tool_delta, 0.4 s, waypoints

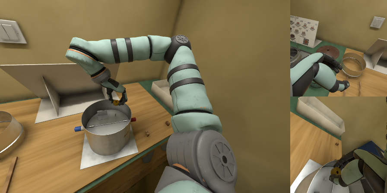R -78 281 319, -7 100 1, 100 6 6, 17, tips 13 24 104, 18 53 105, 4 55 105. L -426 183 -56, 37 66 65, 92 -20 -32, 31, tips 13 -17 104, 18 -61 105, 4 -61 105. Base. Head -53 30. Camera 465, 10 59 80, 99 -16 0

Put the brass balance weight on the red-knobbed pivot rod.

R493502536500499501486t501512497i499493497m499496499 L500500500500500500499t500501500i500500500 B500500499 E500500
